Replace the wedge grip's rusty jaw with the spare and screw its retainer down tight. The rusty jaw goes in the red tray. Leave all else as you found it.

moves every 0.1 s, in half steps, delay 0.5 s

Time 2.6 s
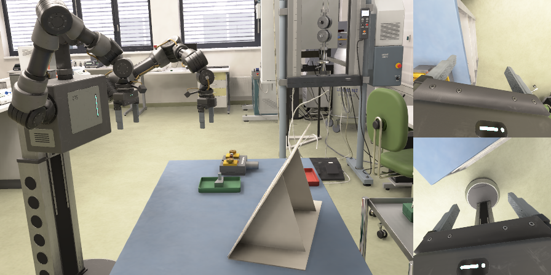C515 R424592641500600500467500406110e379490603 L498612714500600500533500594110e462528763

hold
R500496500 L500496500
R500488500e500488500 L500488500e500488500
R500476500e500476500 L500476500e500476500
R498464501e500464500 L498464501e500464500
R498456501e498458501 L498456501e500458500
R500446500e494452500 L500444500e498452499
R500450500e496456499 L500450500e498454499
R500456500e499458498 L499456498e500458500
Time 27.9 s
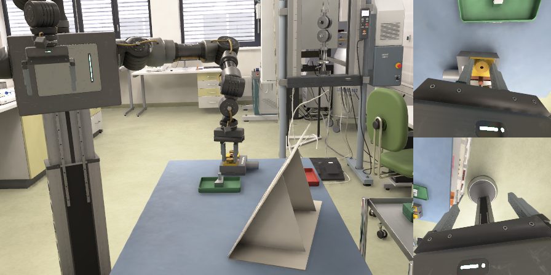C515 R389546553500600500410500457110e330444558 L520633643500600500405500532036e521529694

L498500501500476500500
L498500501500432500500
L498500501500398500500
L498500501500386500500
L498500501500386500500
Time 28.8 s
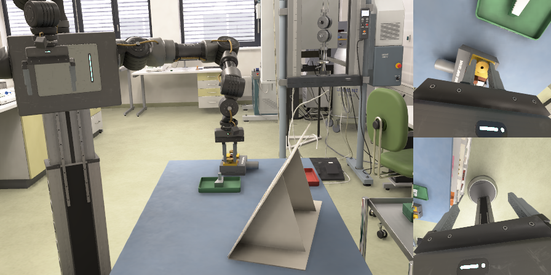C515 R389546553500600500410500457110e330444558 L520633643500600500402500480027e521529694

L498500501500386500500
L498500501501384502500
L498500501501384502500
L498500501500386500500
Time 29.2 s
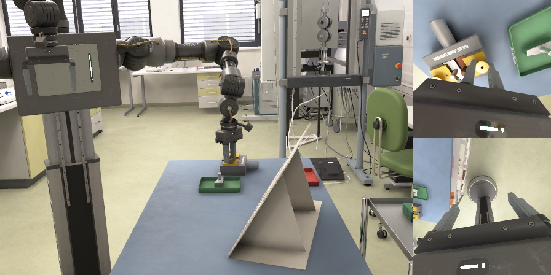C515 R389546553500600500410500457110e330444558 L520633643500600500440500420027e521529694

L498500501500386500500
L498500501500384500500
L498500501500384500500
L498500501500384500500
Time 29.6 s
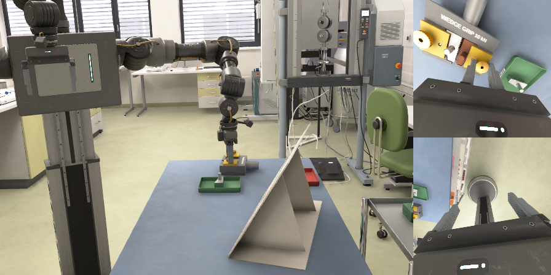C515 R389546553500600500410500457110e330444558 L520633643500600500530500405027e521529694

L498500501500384500500
L498500501500384500500
L500500500500384500500
L500500500500408500500
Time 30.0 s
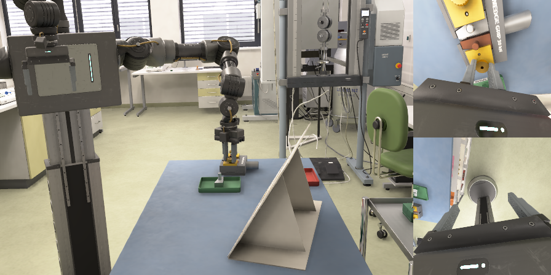C515 R389546553500600500410500457110e330444558 L520633643500600500586500449027e521529694

L500500500500454500500
hold
L500500500500498500500
hold
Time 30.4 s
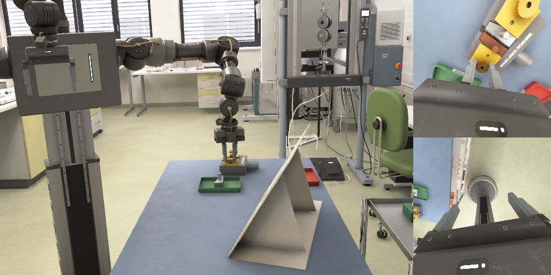C515 R389546553500600500410500457110e330444558 L520633643500600500592500539027e521529694

hold
L500500500500500500510
hold
hold
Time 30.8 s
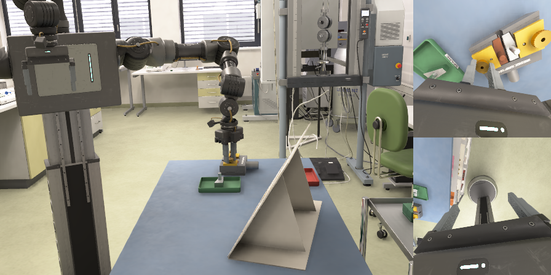C515 R389546553500600500410500457110e330444558 L520633643500600500576500565027e521529694

hold
L498500501500508500500
L498500501500548500500
L500500500500588500500
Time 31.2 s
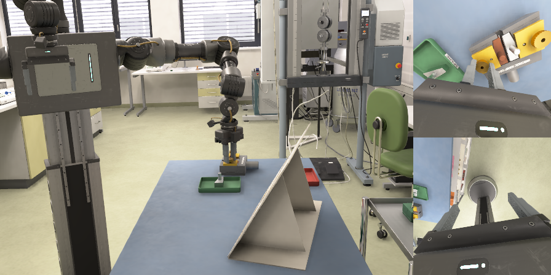C515 R389546553500600500410500457110e330444558 L520633643500600500576500565029e521529694

L500498500500610500500
L500498500500616500500
L500500500500616500500
L500500500500616500500
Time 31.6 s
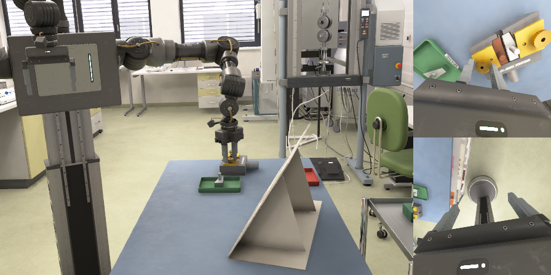C515 R389546553500600500410500457110e330444558 L520633643500600500577500564037e521529694

L499500498500614500500
L500500500500616500500
L500500500500616500500
L500500500500614500500
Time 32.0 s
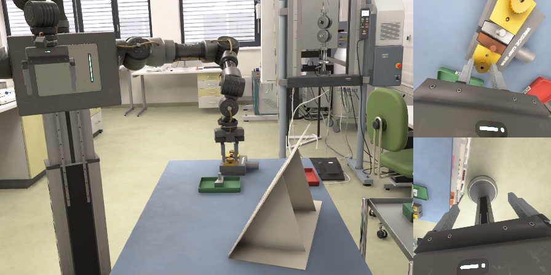C515 R389546553500600500410500457110e330444558 L520633643500600500600500498037e521529694

L498498501500616500500
L500498500500616500500
L500500500498616501500
L499500498498616501500
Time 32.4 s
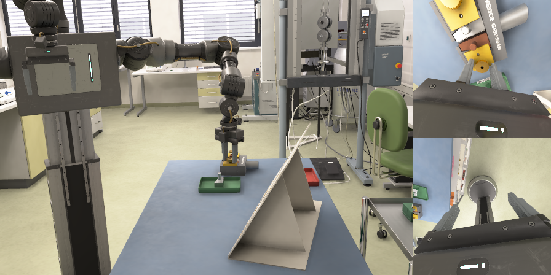C515 R389546553500600500410500457110e330444558 L520633643500600500557500418037e521529694

L500500500500616500500
L500500500500614500500
L498500501500614500500
L500498500500614500500
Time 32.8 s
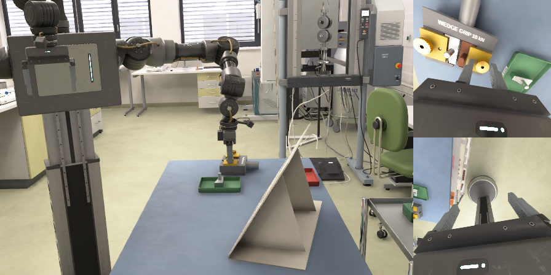C515 R389546553500600500410500457110e330444558 L520633643500600500478500403037e521529694

L500498500500616500500
L500500500500608500500
L498500501500568500500
L500500500500526500500
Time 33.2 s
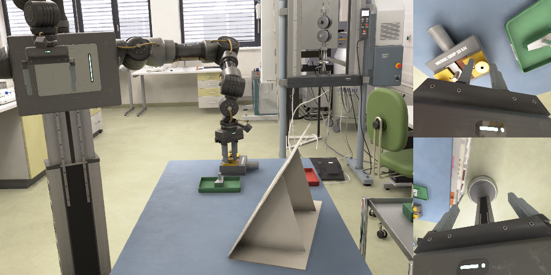C515 R389546553500600500410500457110e330444558 L520633643500600500413500451037e521529694

L500500500
L500500500500500500464
hold
hold
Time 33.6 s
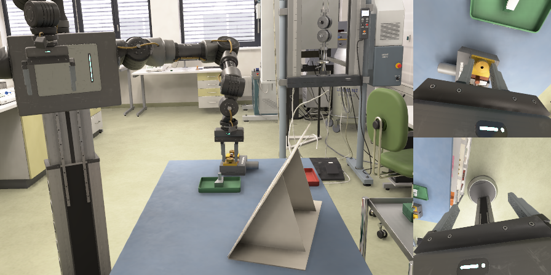C515 R389546553500600500410500457110e330444558 L520633643500600500404500527037e521529694

hold
L498500501500492500500
L498500501500452500500
L498500501500410500500
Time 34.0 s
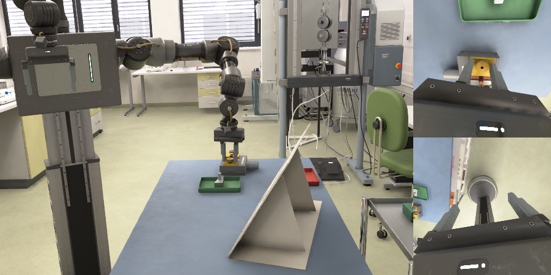C515 R389546553500600500410500457110e330444558 L520633643500600500405500532028e521529694

L500500500500390500500
L500500500500386500500
L500500500500384500500
L500500500500384500500
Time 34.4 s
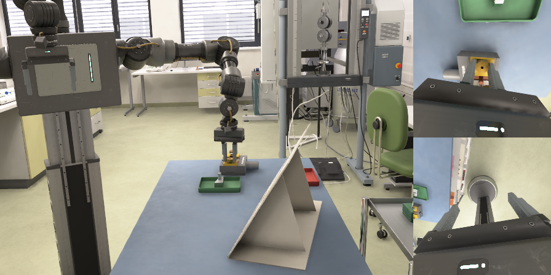C515 R389546553500600500410500457110e330444558 L520633643500600500404500526027e521529694

L500500500500384500500
L500500500500384500500
L500500500500384500500
L500500500500384500500
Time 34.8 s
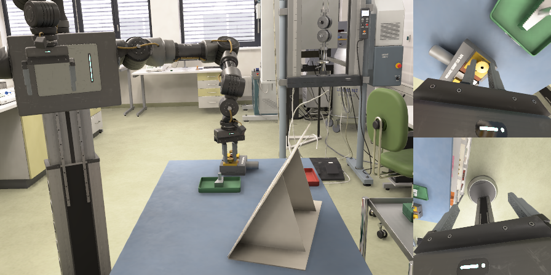C515 R388546553500600500410500457110e330444558 L520633643500600500413500451027e521529694

L500500500500384500500
L500500500502386499500
L500500500502386499500
L500500500500384500500
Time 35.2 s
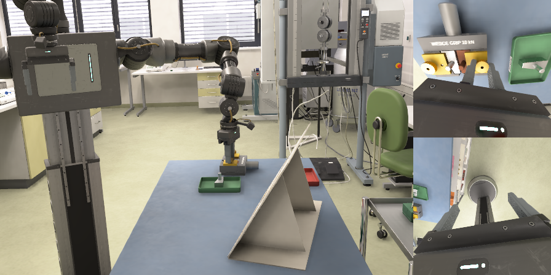C515 R389546553500600500410500457110e330444558 L520633643500600500468500405027e521529694

L498500501500384500500
L498500501500384500500
L498500501500384500500
L498500501500384500500
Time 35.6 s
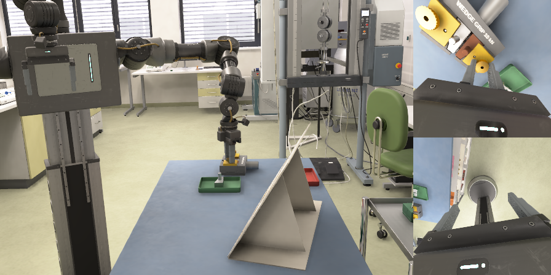C515 R389546553500600500410500457110e330444558 L520633643500600500549500413027e521529694

L498500501500384500500
L498500501500392500500
L498500501500430500500
L498500501500472500500
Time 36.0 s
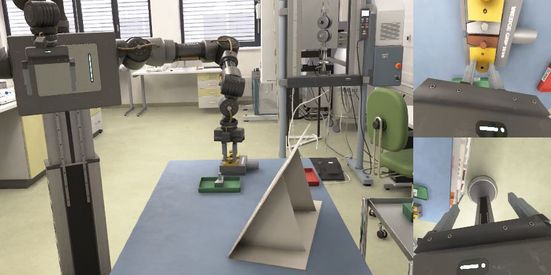C515 R389546553500600500410500457110e330444558 L520633643500600500599500488027e521529694

hold
hold
L498500501500502500510
L498500501500502500509
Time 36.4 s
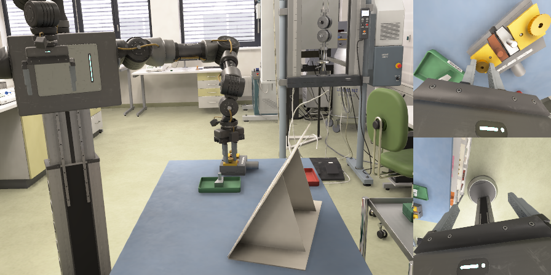C515 R389546553500600500410500457110e330444558 L520633643500600500579500561027e521529694

hold
hold
L500500500500508500500
L502500499500546500500
L502500499500588500500
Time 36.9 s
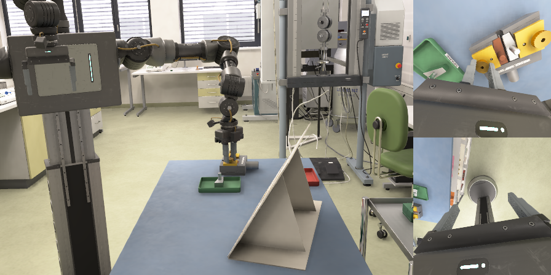C515 R389546553500600500410500457110e330444558 L520633643500600500576500565027e521529694

L500498500500610500500
L498498501500616500500
L500498500500616500500
L500500500500616500500
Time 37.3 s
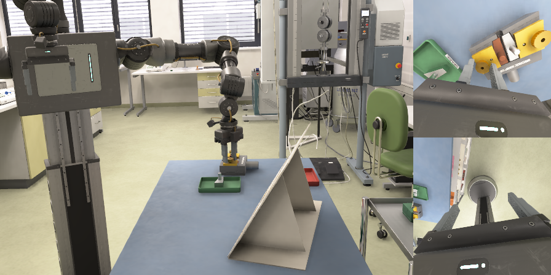C515 R388546553500600500410500457110e330444558 L519633643500600500577500564036e521529694

L500500500500614500500
L500500500500616500500
L500500500500616500500
L498500501500616500500
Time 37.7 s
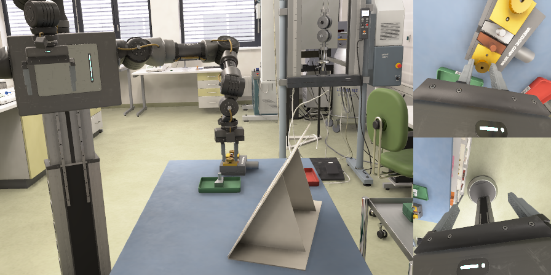C515 R389546553500600500410500457110e330444558 L520633643500600500599500487036e521529694

L498500501500614500500
L500500500500614500500
L500500500500616500500
L499500498500616500500
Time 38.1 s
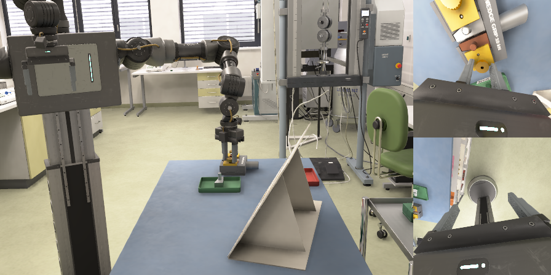C515 R389546553500600500410500457110e330444558 L520633643500600500565500424036e521529694

L499498498498614501500
L500498500498616501500
L500500500500616500500
L500500500500614500500
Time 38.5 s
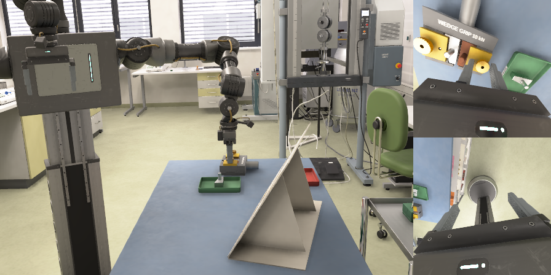C515 R389546553500600500410500457110e330444558 L520633643500600501478500403036e521529694

L500500500500614500500
L500500500500616500500
L498500501500618500500
L500500500500608500500
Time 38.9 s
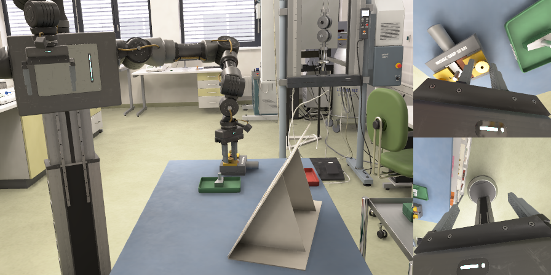C515 R389546553500600500410500457110e330444558 L520633643500600500413500451036e521529694

L500498500500570500500
hold
L500500500500504500500
L500500500500500500464
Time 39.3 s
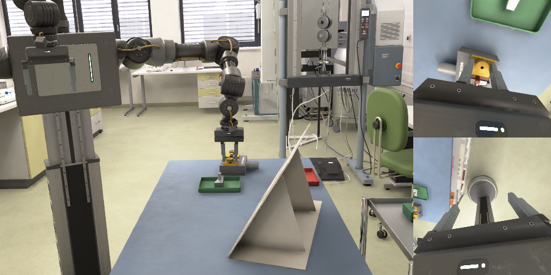C515 R389546553500600500410500457110e330444558 L520633643500600500402500522036e521529694

hold
hold
hold
L498500501500492500500
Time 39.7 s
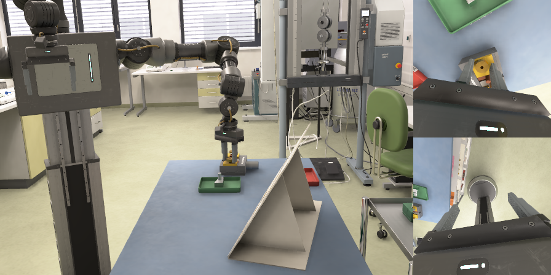C515 R389546553500600500410500457110e330444558 L520633643500600500426500567036e521529694

L498500501500454500500
L498500501500412500500
L498500501500390500500
L500500500500384500500
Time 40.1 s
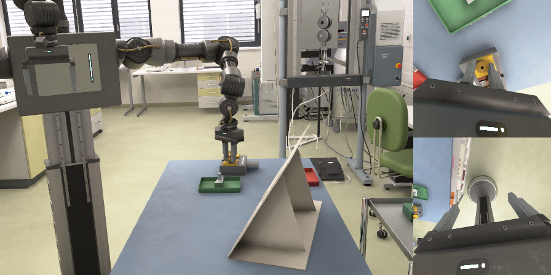C515 R389546553500600500410500457110e330444558 L520633643500600500426500567027e521529694

L500500500500384500500
L500500500500384500500
L500500500500384500500
L500500500499386498500
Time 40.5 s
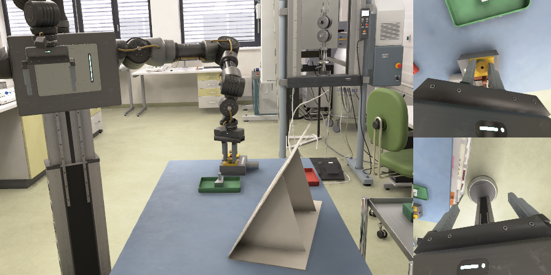C515 R389546553500600500410500457110e330444558 L520633643500600500405500531027e521529694

L500500500499386498500
L500500500500384500500
L500500500500382500500
L500500500500384500500
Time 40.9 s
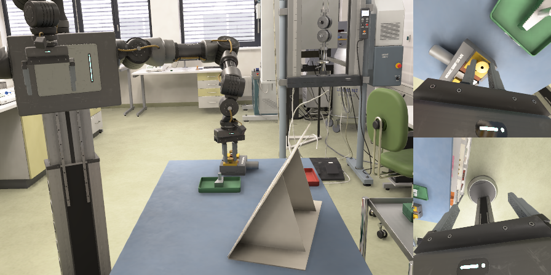C515 R388546553500600500410500457110e330444558 L520633643500600500413500450027e521529694

L500500500500384500500
L500500500500386500500
L500500500500384500500
L500500500500384500500
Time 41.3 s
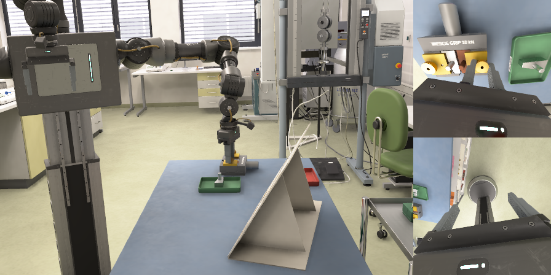C515 R389546553500600500410500457110e330444558 L520633643500600500468500405027e521529694

L498500501500384500500
L498500501500384500500
L498500501500386500500
L498500501500386500500
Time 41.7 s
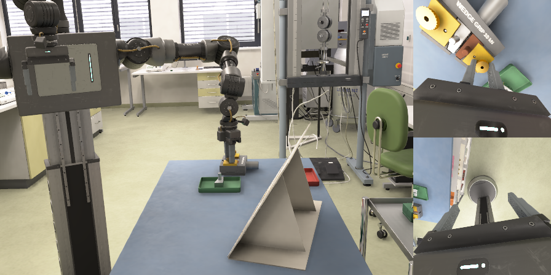C515 R389546553500600500410500457110e330444558 L520633643500600500549500413027e521529694

L498500501500384500500
L498500501500392500500
L498500501500430500500
L498500501500472500500
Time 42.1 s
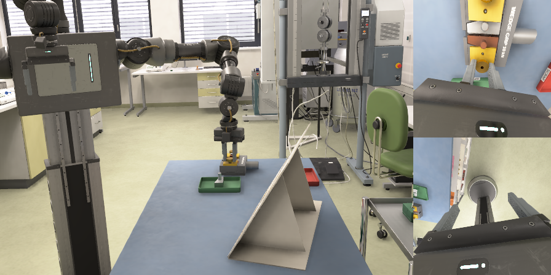C515 R389546553500600500410500457110e330444558 L520633643500600500599500488027e521529694

hold
hold
L498500501500502500510
L498500501500502500509
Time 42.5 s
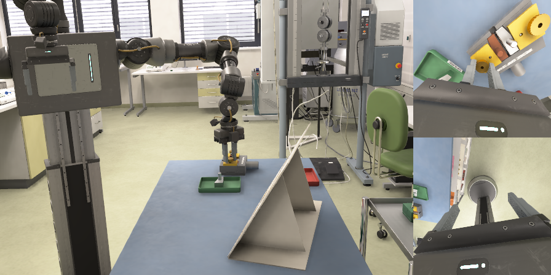C515 R389546553500600500410500457110e330444558 L520633643500600500579500561027e521529694

hold
hold
L500498500500508500500
L502500499500546500500
L502500499500588500500
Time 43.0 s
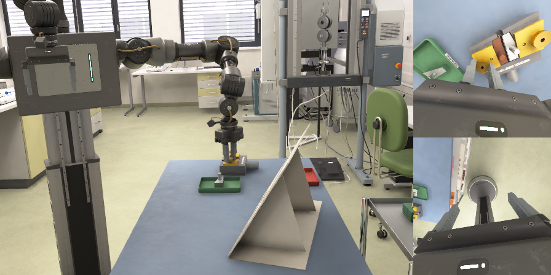C515 R389546553500600500410500457110e330444558 L520633643500600500575500566027e521529694

L500500500500612500500
L498498501500614500500
L498498501500616500500
L500500500500616500500
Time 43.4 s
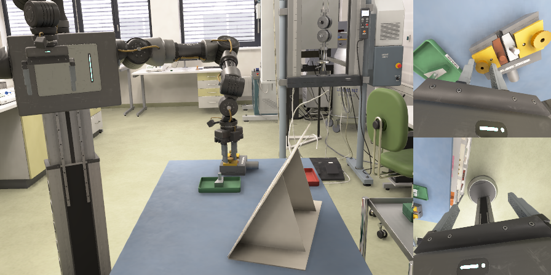C515 R389546553500600500410500457110e330444558 L519633643500600500577500564036e521529694

L500500500500616500500
L500500500500616500500
L500500500500616500500
L500500500500616500500
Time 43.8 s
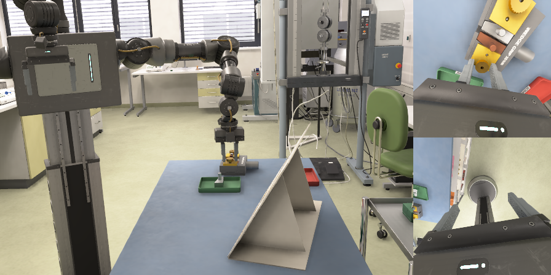C515 R389546553500600500410500457110e330444558 L520633643500600500600500498036e521529694

L500500500500616500500
L500500500500616500500
L500500500500616500500
L499500498500616500500
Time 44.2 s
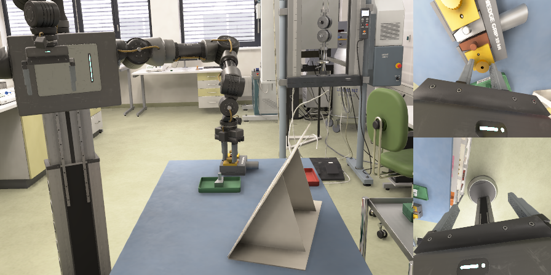C515 R389546553500600500410500457110e330444558 L520633643500600500565500424036e521529694

L499498498500616500500
L498498501498614501500
L498500501498614501500
L500500500500614500500
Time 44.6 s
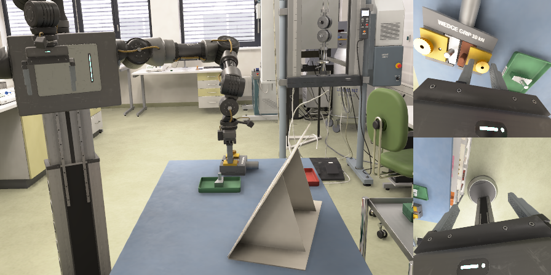C515 R389546553500600500410500457110e330444558 L520633643500600500478500403036e521529694

L500500500500616500500
L500500500500616500500
L500500500500616500500
L500500500500608500500
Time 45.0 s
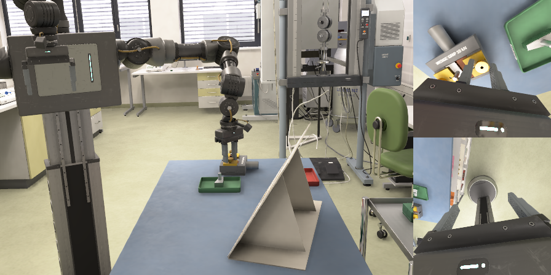C515 R389546553500600500410500457110e330444558 L520632643500600500413500451036e521529694

L500500500500568500500
L500498500500528500500
hold
L500500500500500500464
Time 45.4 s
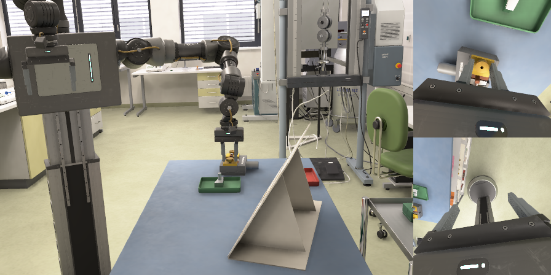C515 R389546553500600500410500457110e330444558 L520633643500600500402500522036e521529694

hold
hold
hold
L498500501500492500500
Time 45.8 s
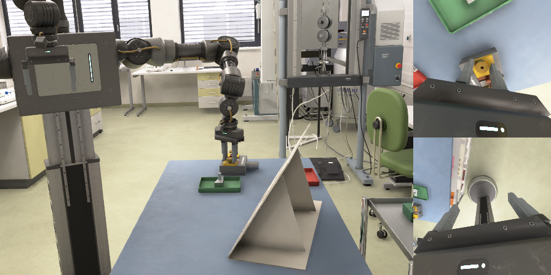C515 R389546553500600500410500457110e330444558 L520633643500600500426500567036e521529694

L498498501500454500500
L498498501500412500500
L498498501500388500500
L500498500500384500500
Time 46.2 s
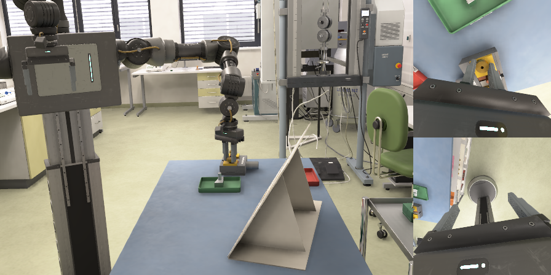C515 R389546553500600500410500457110e330444558 L520633643500600500426500567027e521529694

L500498500500384500500
L500498500499384498500
L500498500500384500500
L500498500500384500500
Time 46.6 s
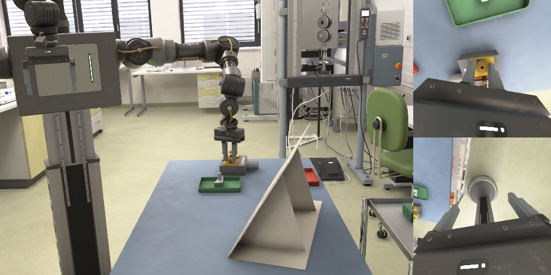C515 R389546553500600500410500457110e330444558 L520633643500600500405500531027e521529694

L500498500500384500500
L500498500500384500500
L500498500502384499500
L500498500502386499500
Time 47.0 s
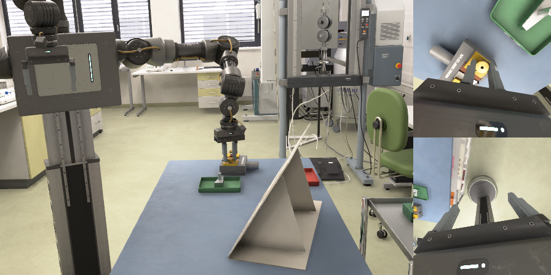C515 R389546553500600500410500457110e330444558 L520633643500600500413500451027e521529694

L500498500500386500500
L500498500500384500500
L500498500502382499500
L500498500502384499500
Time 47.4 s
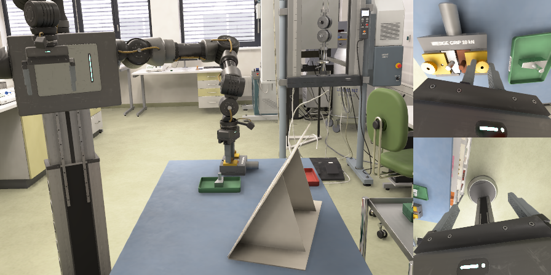C515 R389546553500600500410500457110e330444558 L520633643500600500469500405027e521529694

L500498500500384500500
L498498501500384500500
L498498501500384500500
L498498501500384500500
